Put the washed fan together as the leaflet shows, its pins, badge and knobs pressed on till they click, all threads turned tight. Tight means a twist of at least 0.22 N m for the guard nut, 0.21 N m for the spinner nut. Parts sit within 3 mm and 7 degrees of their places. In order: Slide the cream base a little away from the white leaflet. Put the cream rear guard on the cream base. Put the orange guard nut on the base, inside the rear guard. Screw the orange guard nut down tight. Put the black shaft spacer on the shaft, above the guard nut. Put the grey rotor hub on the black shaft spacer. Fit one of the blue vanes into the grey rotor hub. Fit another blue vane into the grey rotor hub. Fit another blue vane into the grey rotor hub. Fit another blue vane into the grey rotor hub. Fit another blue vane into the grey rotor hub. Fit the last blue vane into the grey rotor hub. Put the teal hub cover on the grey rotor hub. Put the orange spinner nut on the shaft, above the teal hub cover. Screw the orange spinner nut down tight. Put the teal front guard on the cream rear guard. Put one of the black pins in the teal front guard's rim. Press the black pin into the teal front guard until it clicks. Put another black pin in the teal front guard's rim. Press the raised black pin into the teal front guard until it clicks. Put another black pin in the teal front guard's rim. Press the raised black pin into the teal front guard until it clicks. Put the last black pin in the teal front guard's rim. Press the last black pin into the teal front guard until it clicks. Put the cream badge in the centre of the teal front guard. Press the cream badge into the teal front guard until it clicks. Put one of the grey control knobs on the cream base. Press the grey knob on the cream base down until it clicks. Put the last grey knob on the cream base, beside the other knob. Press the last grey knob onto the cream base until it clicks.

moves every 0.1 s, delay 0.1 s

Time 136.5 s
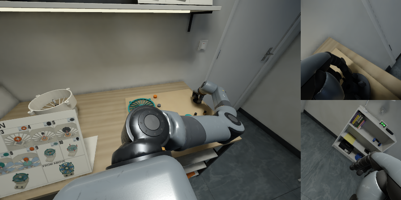C540 R609571188499600500597501525096t517487622i529606623m506607625r482607621e531532108 L594630410500600500495500400009t516472607i525437609m506456566r487459558e563573303 E576540

L472461506e508474497
L461458505
L452458503500499500500m500499499r500499499
L447461500500497500500
L444464497499496501500
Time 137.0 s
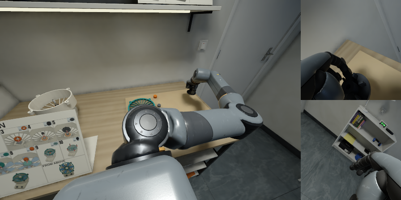C540 R609571188499600500597501525096t517487622i529606623m506607625r482607621e531532108 L572609412501600501497501400010t516472607i525437609m506455563r487458557e566559300 E576540

L442467496499495501500e502478499
L442470495500495500500e501478501
L441473493500494500500e499480505
L439475493499493501500e498481508
L438477492499493501500e497482510
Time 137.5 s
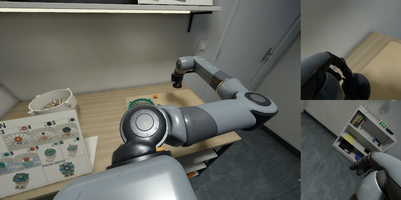C540 R609571188499600500597501525096t517487622i529606623m506607625r482607621e531532109 L541593409500600501507501400010t516472607i525437609m506455563r486458556e567548302 E576540

L437478491500492500500e495483514
L437480491500492500500e493484518
L438482491500493500500e492485520
L437484490500493500500e489486524
L436485489500492501500e487485525
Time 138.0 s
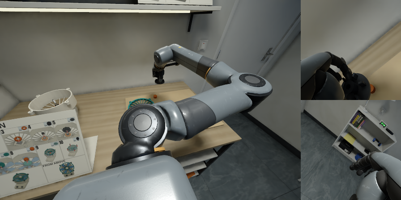C540 R609571188499600500597501525096t517487622i529606623m506607625r482607621e531532108 L507583404501600501521501402010t516472607i525437609m506455563r486458556e562539311 E576540

L436486488500492501500e483484528
L437488488500493500500e480484530
L437489489500493500500e476485532
L436490488500493500500e472486533
L436491488500493500500e469487533
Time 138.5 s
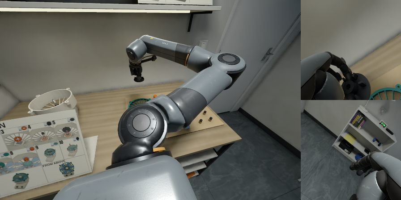C540 R609571188499600500597501525096t517487622i529606623m506607625r482607621e531532108 L472576397501600501534501406010t516472607i525437609m506455563r486458556e551531328 E576540

L435492487500492501500e465488532
L436493487500492501500
L435495487500492500500
L435496487501493500500
L435498486501493501500
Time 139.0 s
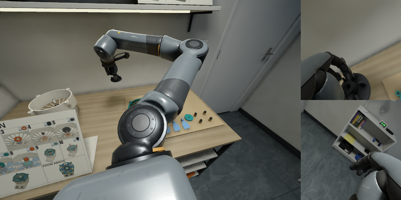C540 R609571188499600500597501525096t517487622i529606623m506607625r482607621e531532108 L437573390501600501547501412010t516472607i525437609m506455563r486458556e528525344 E576540

L436499486500493501500
L436500486500492501500
L435501486501492501500
L436503486501492501500
L436505486501493500500
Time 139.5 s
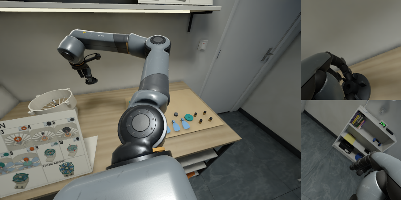C540 R609571188499600500597501525096t517487622i529606623m506607625r482607621e531532108 L403573382500600501559501419010t516472607i525437609m506455563r486458556e500525352 E576540

L435506486501493501500
L436509486501493501500
L437511486501494501500
L439515486501496501500
L440518486501496501500
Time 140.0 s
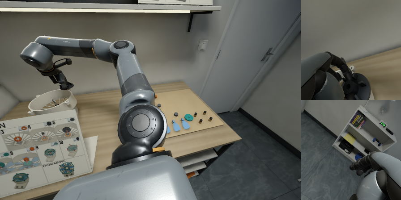C540 R609571188499600500597501525096t517487622i529606623m506607625r482607621e531532108 L368579374500600501567501426010t516472607i525437609m506455563r486458556e467530347 E576540

L445523488
L453527489501498501500
L469526493
L483522497
L494512501
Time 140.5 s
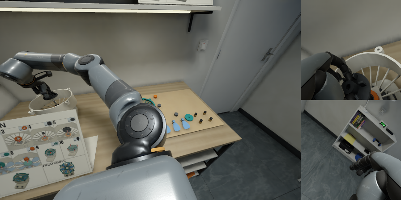C540 R609571188499600500597501525096t517487622i529606623m506607625r482607621e531532109 L347592369500600501569501428010t516472607i525437609m506455563r486458556e447538336 E576540

hold
hold
hold
hold
hold
L501505501499500500500
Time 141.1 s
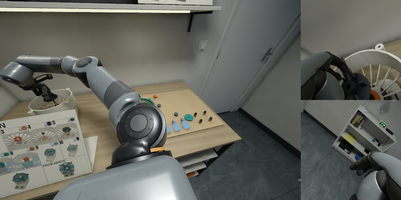C540 R609571188499600500597501525096t517487622i529606623m506607625r482607621e531532108 L346592369499600502569502428010t516472607i525437609m506455563r486458556e446538335 E576540

L501510501499499500500
L500512501499499500500
L500512500
L500518500
L500523500
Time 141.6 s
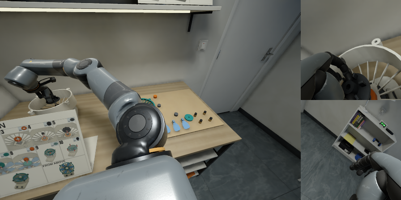C540 R609571188499600500597501525096t517487622i529606623m506607625r482607621e531532108 L347599369499600501570501428010t516472607i525437609m506455563r486458556e446541336 E576540

L500522500
L500517500
L500509500
hold
hold
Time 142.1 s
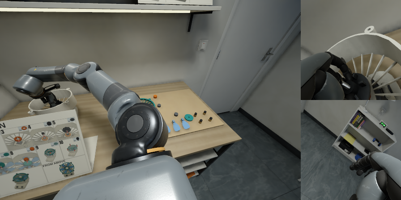C540 R609571188499600500597501525096t517487622i529606623m506607625r482607621e531532108 L347606369499600501570501428010t517472607i525436609m506455563r486458556e445543335 E576540

Lt501498499i500503499
Lt500500499i500501500
Lt500501500i500499500
Lt500502500i500498500
Lt500503500i500498500
Lt500502500
L500496500
L500487500i500499500m500501503r500501502
